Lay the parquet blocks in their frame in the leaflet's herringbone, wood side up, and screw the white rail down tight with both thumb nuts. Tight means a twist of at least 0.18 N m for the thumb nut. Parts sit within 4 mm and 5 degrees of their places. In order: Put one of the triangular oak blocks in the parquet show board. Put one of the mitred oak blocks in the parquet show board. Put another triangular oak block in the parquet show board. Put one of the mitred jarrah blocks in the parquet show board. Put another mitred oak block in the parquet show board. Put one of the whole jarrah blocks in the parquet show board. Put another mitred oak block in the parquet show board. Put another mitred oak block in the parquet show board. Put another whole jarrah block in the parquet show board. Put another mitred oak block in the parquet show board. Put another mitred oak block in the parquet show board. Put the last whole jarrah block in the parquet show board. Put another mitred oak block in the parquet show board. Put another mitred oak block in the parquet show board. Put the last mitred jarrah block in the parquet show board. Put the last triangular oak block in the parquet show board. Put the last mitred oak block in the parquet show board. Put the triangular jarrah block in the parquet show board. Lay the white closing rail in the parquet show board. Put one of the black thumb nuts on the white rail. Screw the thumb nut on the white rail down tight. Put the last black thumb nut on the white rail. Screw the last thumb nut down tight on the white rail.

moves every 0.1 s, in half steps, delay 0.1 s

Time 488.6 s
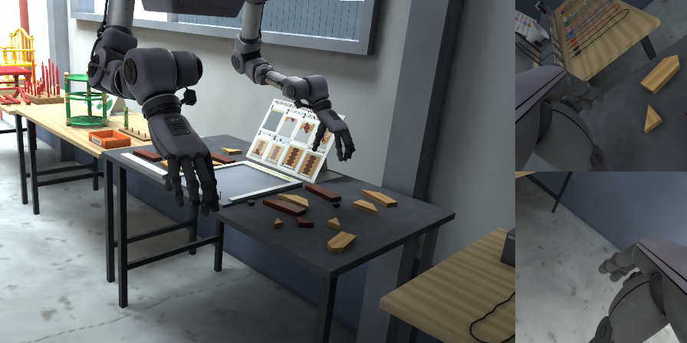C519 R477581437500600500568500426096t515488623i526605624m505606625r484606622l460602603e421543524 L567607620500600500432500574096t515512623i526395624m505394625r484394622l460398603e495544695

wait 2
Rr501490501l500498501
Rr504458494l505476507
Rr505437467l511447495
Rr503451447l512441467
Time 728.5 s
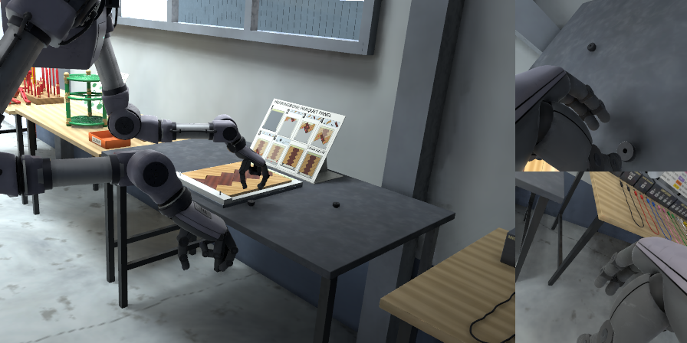C519 R483624459500600500598500521056t515511624i524582625m505582625r489540566l473538559e381571433 L508642628500600500402500478037t515479624i523427626m505428626r489460566l473463560e410586593

L498546500
L498550498
L500542500502500500500
L500534500
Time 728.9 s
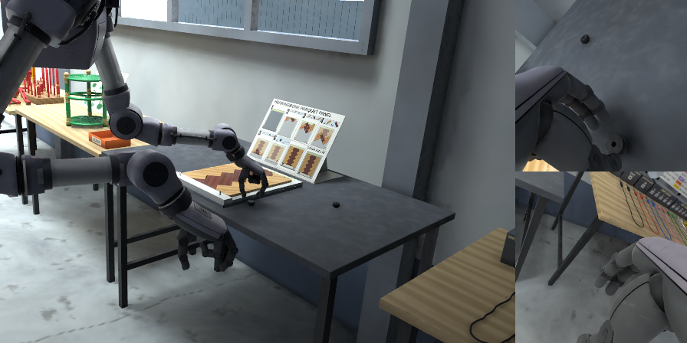C519 R483624459500600500598500521056t515511624i524582625m505582625r489540566l473538559e381571433 L508652628500600500402500478037t515479624i523427626m505428626r489460566l473463560e412586592

L500528500t500498500i500503500m500502500
L500520500t500497499i500503499m500502499
L500512500t500493499i500505499m500504499r500500498l500500498
L500506500t500498500i500504500m500503500r500500499l500499500
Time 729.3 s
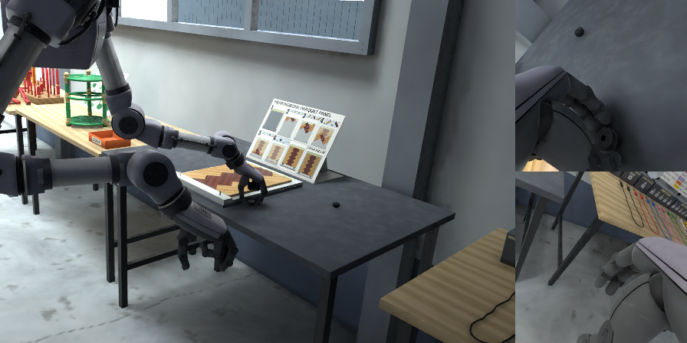C519 R483624459500600500598500521056t515511624i524582625m505582625r489540566l473538559e381571433 L508656628500600500402500478030t515476624i522431625m505430625r489460566l473462559e413585592

Lt500496501i500504501m500504501l500500501
Li500504500m500504500r500500501l500500501
Li500505500m500505500
Lt500495500m500505500
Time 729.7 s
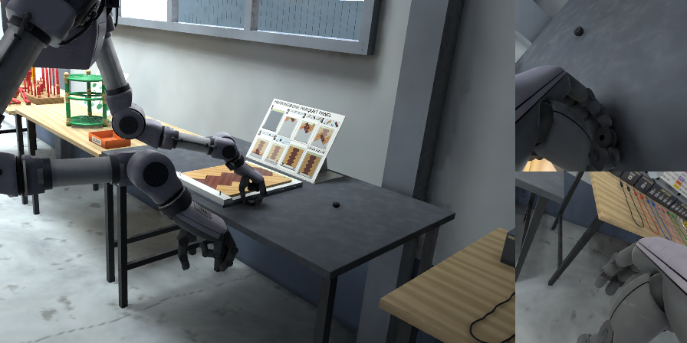C519 R483624459500600500598500521056t515511624i524582625m505582625r489540566l473538559e381571433 L508656628500600500402500478022t515472625i522436626m505435625r489460566l473462560e413585592

Lt500498500i500501500m500501500
Lt501493498i500503499m500502499r500500499l500500499
Lt501488496i500505498m500504497r500500497l500500497
Lt501487496i500506498m500505497
L500498500i499507498m500507498r500500497l500500498
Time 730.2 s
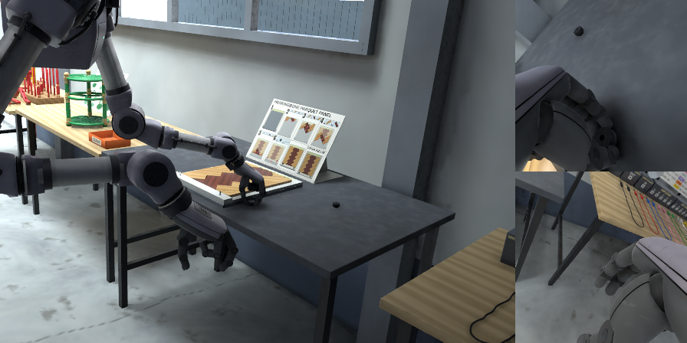C519 R483624459500600500598500521056t515511624i524582625m505582625r489540566l473538559e381571433 L508656628500600500402500478019t515470624i522437625m505436625r489460564l473462558e413585592

L500490500m500507498r500500497l500500498
L500478500l500500498
L500460502t501488497r500500497l500500498
L498450502500496500500
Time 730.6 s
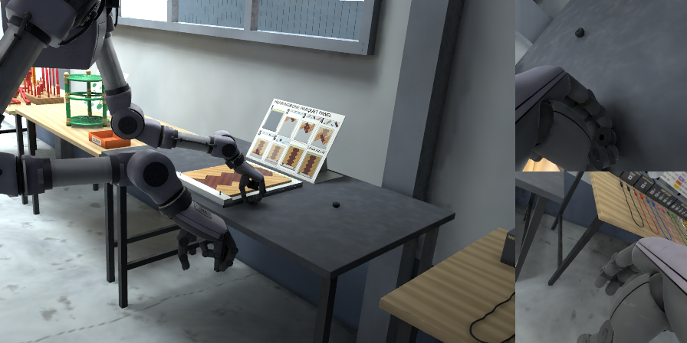C519 R483624459500600500598500521056t515511624i524582625m505582625r489540566l473538559e381571433 L507653628500600500402500478018t515470624i522438625m505436625r489460561l473462555e412586592

L480460515500476500500r500499497l500499498
L457474528500452500500
L437482541500428500500
L426480548500412500500r500499498l500499498
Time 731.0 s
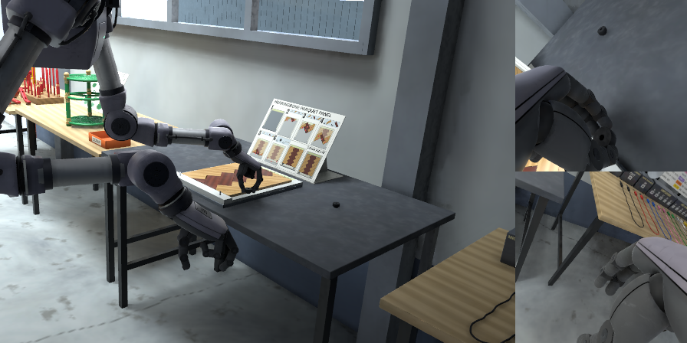C519 R483624459500600500598500522056t515511624i524582625m505582625r489540566l473538559e381571432 L501645632500600500411500455018t515470624i522438625m505436625r488459557l473461553e404588590

L420480553500406500500
L417480557500402500500
L417484557502402502500
L420488555502404502500
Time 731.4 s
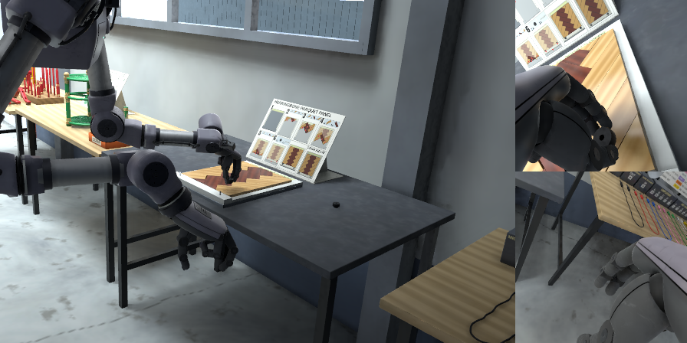C519 R483624459500600500598500522056t515511624i524582625m505582625r489540566l473538559e381571432 L484641644501600499461500408018t515470624i522438625m505436625r488458556l472461551e398588591

L418492555500404502500
L417494557500402502500
L419498557500402502500
L418500555500402502500
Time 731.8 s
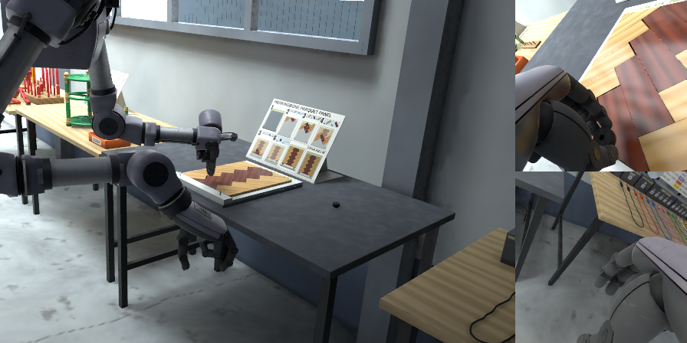C519 R483624459500600500598500521056t515511624i524582625m505582625r489540566l473538559e381571432 L467639656501600500530500405018t515470624i522438625m505436625r488458556l472460551e399587599

L416504555499402504500
L418506555499404504500
L426506552500412502500
L433508545500424502500
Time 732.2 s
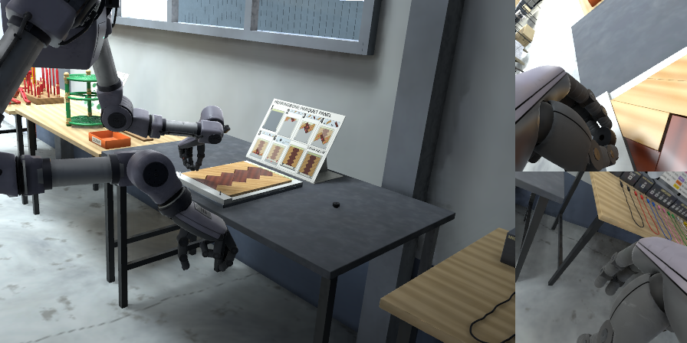C519 R483624459500600500598500522056t515511624i524582625m505582625r489540566l473538559e381571432 L450640667501600500585500447018t515470624i522438625m505436625r488458556l472460551e401582614

L450508533498444502500
L468504520498462500500
L485502510498480500500
hold
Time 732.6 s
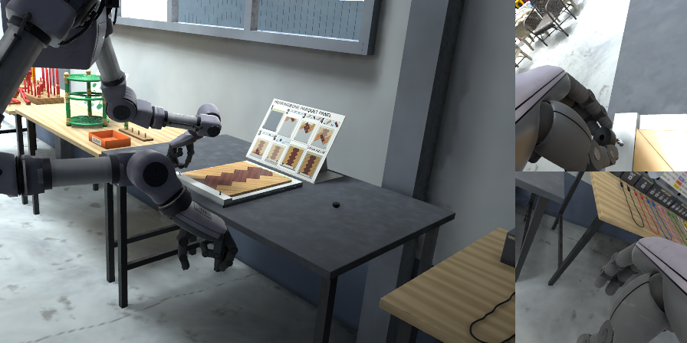C519 R483624459500600500598500522056t515511624i524582625m505582625r489540566l473538559e381571432 L440641674501600500598500482018t515470624i522438625m505436625r488458556l472460551e401578621

L500500500
hold
L500502500
L502510502
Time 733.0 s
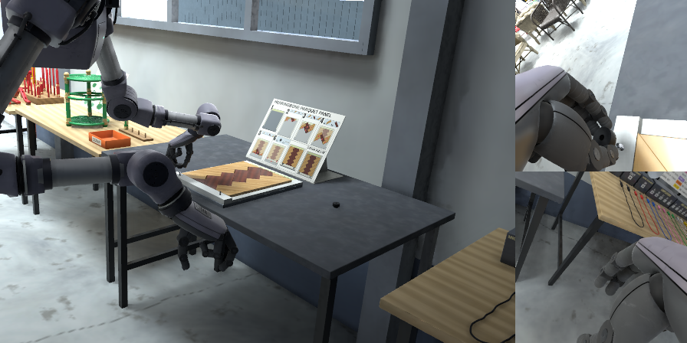C519 R483624459500600500598500521056t515511624i524582625m505582625r489540566l473538559e381571433 L440642674500600500599500483018t515470624i522438625m505436625r488458556l472460551e401578621

L502518502502502500500
L502518502
L500514500
L500512500
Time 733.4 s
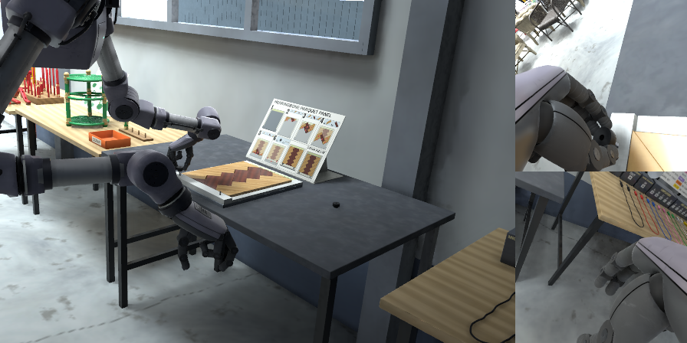C519 R483624459500600500598500521056t515511624i524582625m505582625r489540566l473538559e381571433 L440645674500600501598500482018t515470624i522438625m505436625r488458556l472460551e403579620

L500510500
hold
hold
hold
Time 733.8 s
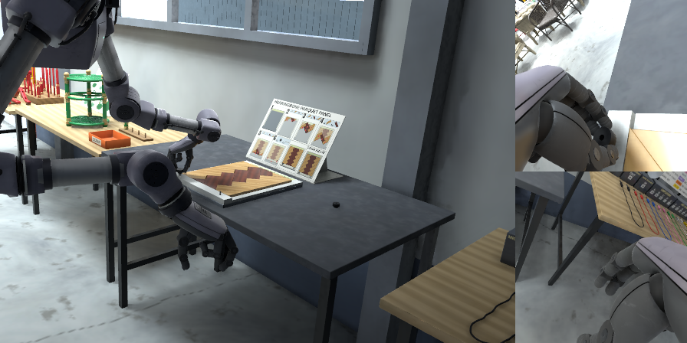C519 R483624459500600500598500521056t515511624i524582625m505582625r489540566l473538559e381571433 L440646674500600501598500482018t515470624i522438625m505436625r488458556l472460551e403579620

L500506500
L502510500498508500500t501487496i499507498m500507497r500499500l500499500
L502508498498548500500
L502506498500592500500
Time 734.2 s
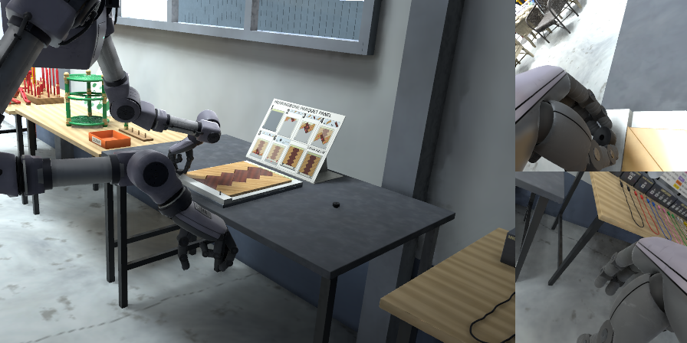C519 R483624459500600500598500521056t515511624i524582625m505582625r489540566l473538559e381571433 L441648674500600500595500469018t515470624i522438625m505436625r488457556l472460551e401580618

L499504496500614500500
L499502496500618500500
L499500496500618500500
L499500496500616498500
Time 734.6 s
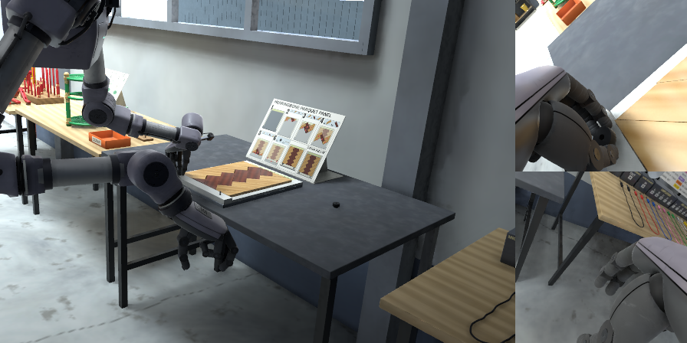C519 R483624459500600500598500521056t515511624i524582625m505582625r489540566l473538559e381571432 L441648674499600500539500408018t516470624i522438625m505436625r488457556l472460551e380582613

L499502496500620498500
L500500498500618498500
L497500496498620498500
L497502496498616498500
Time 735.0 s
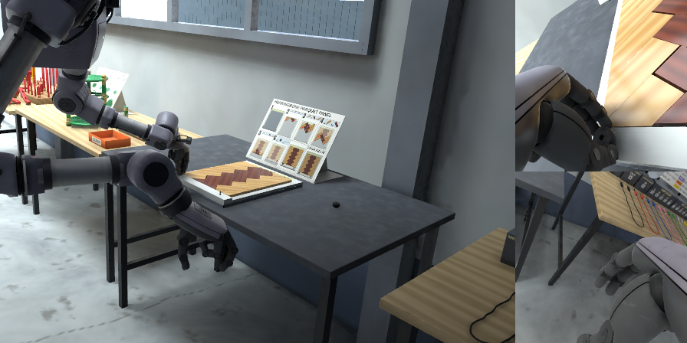C519 R483624459500600500598500522056t515511624i524582625m505582625r489540566l473538559e381571432 L441648673499600500454500411018t516470624i522438625m505436625r488457556l472460551e359572621

L498500498498600498500
L498500498498582498500
L498502498498574498500
L498500498498568498500
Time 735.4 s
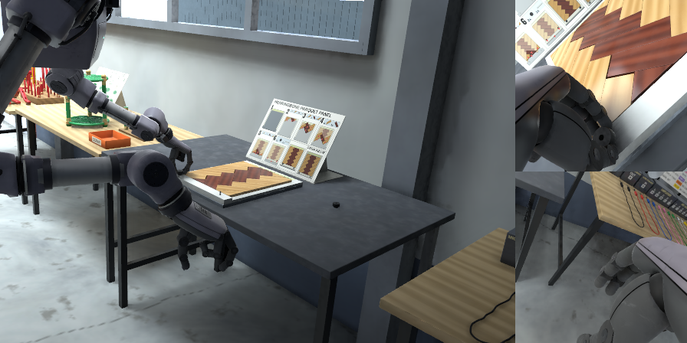C519 R483625459500600500598500522056t515511624i524582625m505582625r489540566l473538559e381571432 L440648673499600500409499459018t515470624i522438625m505437625r488457556l472460551e354561632

L498500498500562500500
L498502500500558500500
L498502500498558500500
L498502500498564502500
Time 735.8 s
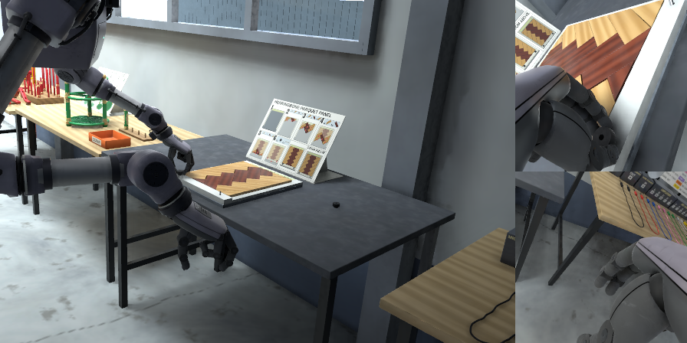C519 R483624459500600500598500521056t515511624i524582625m505582625r489540566l473538559e381571433 L440648673500600501400500502018t515470624i522438625m505437625r488457556l472460551e358553642

L498500500498568502500
L498500498498572500500
L498502500498582500500
L498502500498600502500
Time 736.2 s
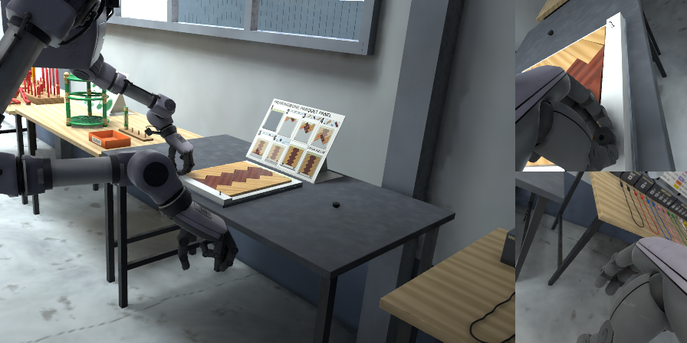C519 R483625459500600500598500521056t515511624i524582625m505582625r489540566l473538559e381572433 L440648673500600501415500553018t516470624i522438625m505437625r488457556l472460551e369554646

L500500502498614502500
L500502502498618502500
L500502502500620502500t499487497
L500500502501620504500
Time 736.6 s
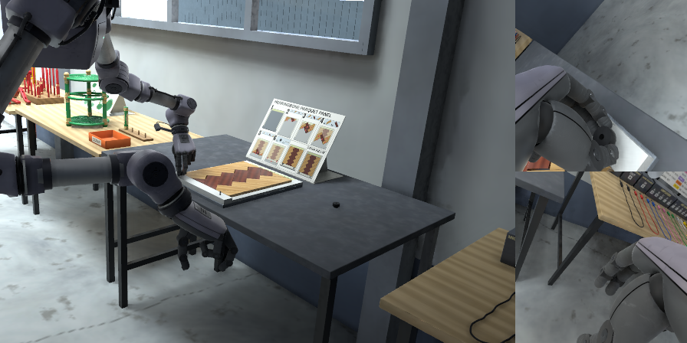C519 R483624459500600500598500521056t515511624i524582625m505582625r489540566l473538559e381572433 L440648674502600500485500599018t516470624i522438625m505437625r488457556l472460551e396563642

L502500500501592504500
L504498497501548504500
L502500498
hold
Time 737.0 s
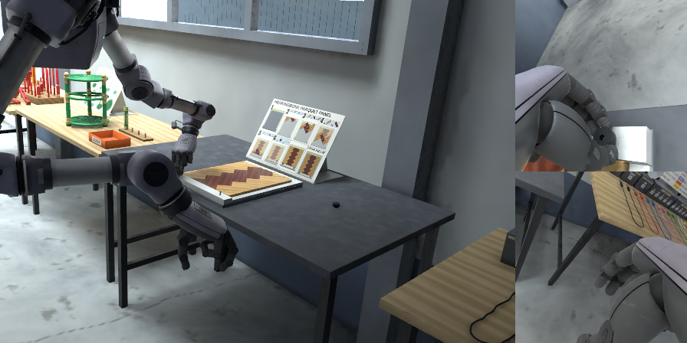C519 R483625459500600500598500521056t515511624i524582625m505582625r489540566l473538559e381572433 L440648674501600500526500597018t515470624i522438625m505437625r488457556l472460551e409564638

hold
L502500498500492502500t500493498i500504499m500503499
L502500498500478502500t499500500i500501500m500500501
L502502500500442500500t500501500i500499500m500499500
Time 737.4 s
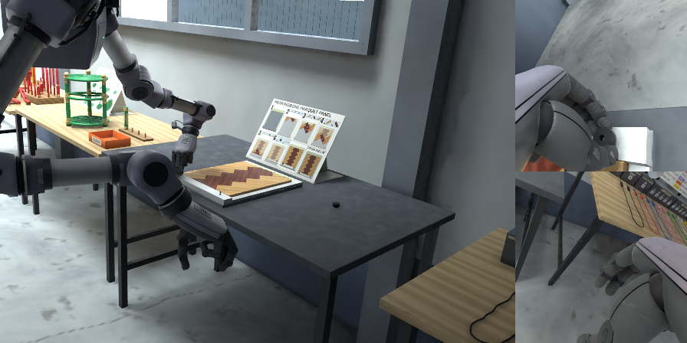C519 R483624459500600500598500521056t515511624i524582625m505582625r489540566l473538559e381571433 L440648674500600500519500598020t514471624i522438626m505436625r488457556l472460551e408564639

L500502500500404500500i500499500
L500500500500388500500t501500500i500499500m500498500
L500500498500384498500t500501500i500499500m500498500
L500500498500384498500t500504500i500497500m500496500
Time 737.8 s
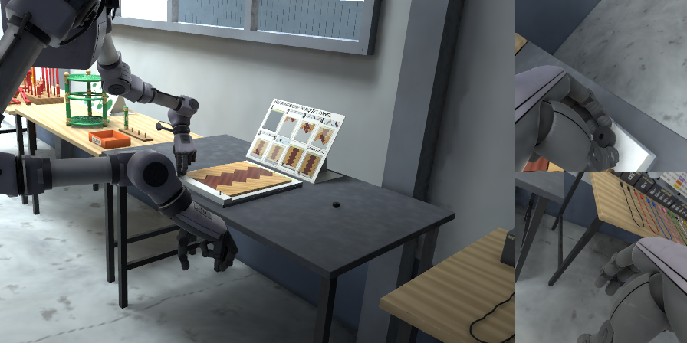C519 R483624459500600500598500521056t515511624i524582625m505582625r489540566l473538559e381571432 L440649674499600501447499585023t515473625i522435626m505434625r488457556l472460551e384561644

L497500496500384498500i500496500m500497500
L500500498501404496500m500499500r500501501l500500501
L500500498501422496500t501500500r500502505l500501504
L500500500502430498500m500499500r500503506l500501504
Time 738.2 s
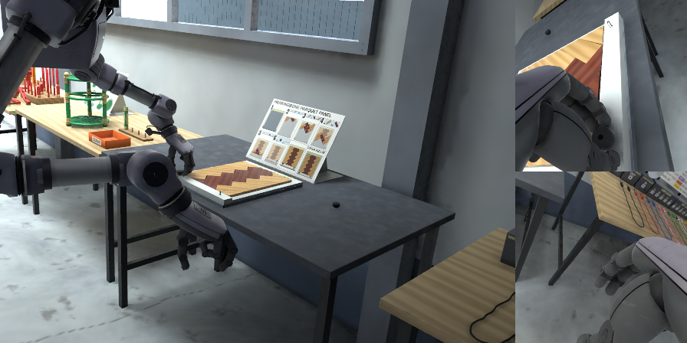C519 R483624459500600500598500522056t515511624i524582625m505582625r489540566l473538559e381571432 L440649673499600500404499527029t515476625i522432626m505432625r488458557l472460553e364552645

L500500500502434498500m500499500r500502506l500501504
L502500500502440498500r500501505l500501504
L502498500502442498500r500500504l500501503
L502498500502442498500l500501503
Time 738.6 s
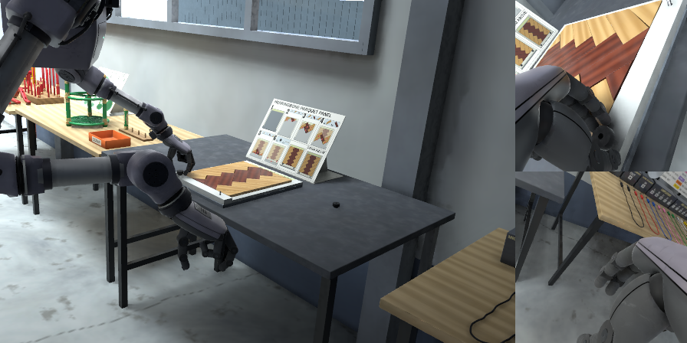C519 R483624459500600500598500521056t515511624i524582625m505582625r489540566l473538559e381571433 L440648673499600499402499481029t515476625i522431626m505431625r489460565l473461558e356556638

L502500500502436500500
L502502500502430500500
L502502502504424499500
L500502502504414501500
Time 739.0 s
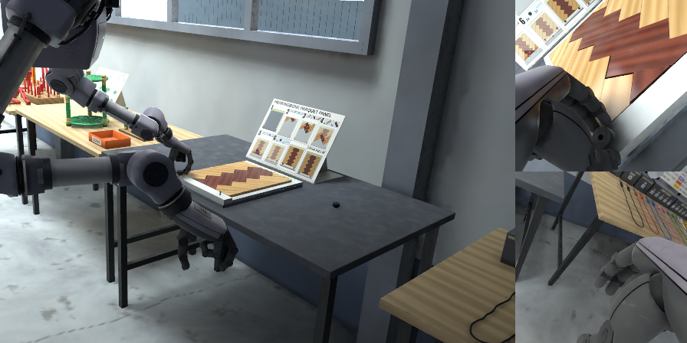C519 R483624459500600500598500521056t515511624i524582625m505582625r489540566l473538559e381571433 L440648673500600499424499435029t515476625i522431626m505431625r489460566l473462560e354565628

L502500502502398502500
L503500504502386500500
L503500504504384501500
L501498504504384503500
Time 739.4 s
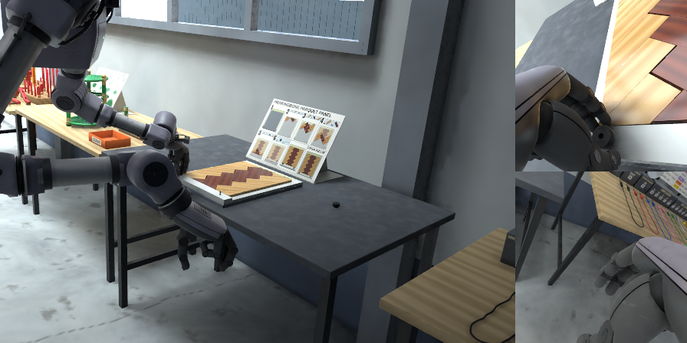C519 R483624459500600500598500521056t515511624i524582625m505582625r489540566l473538559e381572433 L440649674501600499492499400029t515476625i522431626m505431625r489460566l473462560e366577617

L500498502503382504500
L500498502501382504500
L500498502501384504500t500499500i500502500
L500498502501386504500t500495500i499505500m500503500
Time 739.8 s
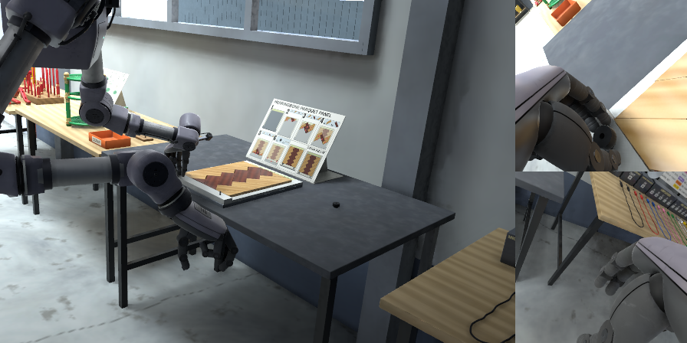C519 R483624459500600500598500521056t515511624i524582625m505582625r489540566l473538559e381572433 L441649674501600499571499430029t515475625i522432626m505431625r489460566l473462560e389582614

L500498500501384504500t500494500i499507500m500505500
L500496500501418504500t500495500
L500496500501472504500t500496500i500501499m500505500
L498500498500532502500t500497499i500505498m500502499
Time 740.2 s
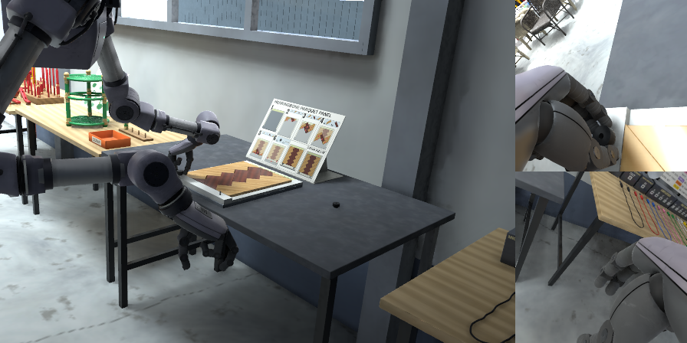C519 R483624459500600500598500521056t515511624i524582625m505582625r489540566l473538559e381571433 L441648674500600500597500478020t515471625i522436626m505435626r489460566l473462560e403579619

L500500498500580500500t501491497i499507498m500504498r500500498l500500498
L500500498500606500500t501486495i499510497m500506497r500500497
L500500498500616502500r500500497l500500497
L500500498500618502500r500500497
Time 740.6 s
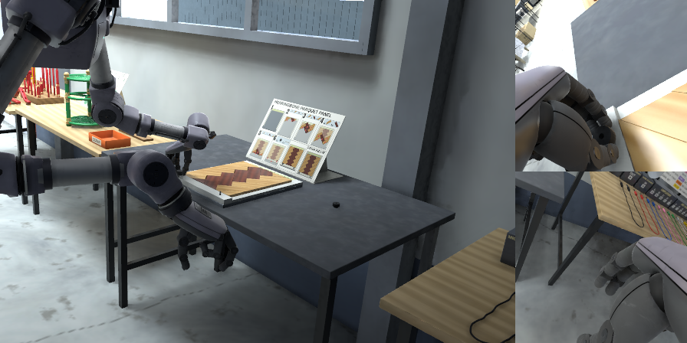C519 R483624459500600500598500521056t515511624i524582625m505582625r489540566l473538559e381571432 L441649674500600500561500421018t516469624i522437625m505436625r489460563l473462557e386582614

L500498498500618500500t500487496r500500497l500500498
L498498498500618498500i499509498r500500497l500500498
L498498498500616498500
L498498498500618498500r500499497l500500498
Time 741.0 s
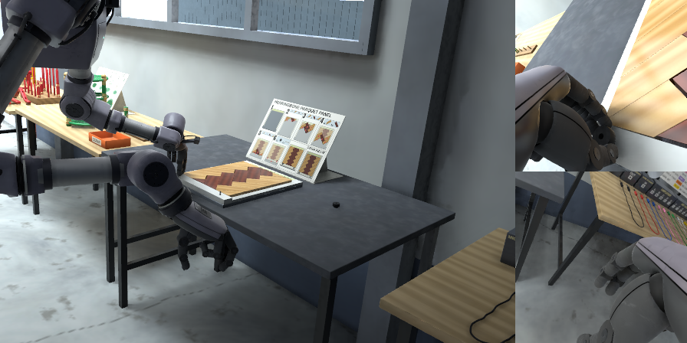C519 R483624459500600500598500522056t515511624i524582625m505582625r489540566l473538559e381571432 L441649673499600500479500402018t516469624i522437626m505436625r489460559l473462555e364576617

L498500498500618498500
L498498500500604498500r500499498l500499498
L498498500500588498500
L500500500498574498500r500499499l500499498
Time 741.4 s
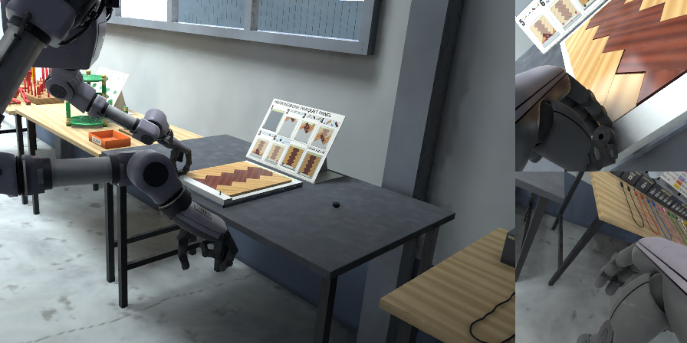C519 R483625459500600500598500522056t515511624i524582625m505582625r489540566l473538559e381571432 L440649673499600500417500444018t515469624i522437626m505435625r488459557l473461553e354564629

L500500500498568500500
L498500500500562500500
L498500500500560500500
L498500500498560500500
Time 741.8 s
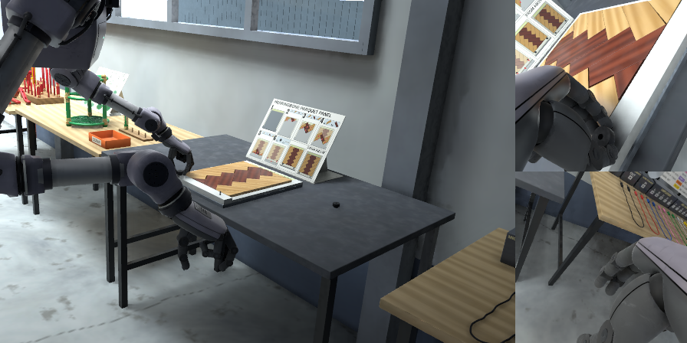C519 R483624459500600500598500521056t515511624i524582625m505582625r489540566l473538559e381571433 L440649673500600501401500489018t515469624i522438626m505436625r488458556l472461551e356555639

L498500500498560502500
L500500500498568502500
L500500500498574500500
L500498500498580500500
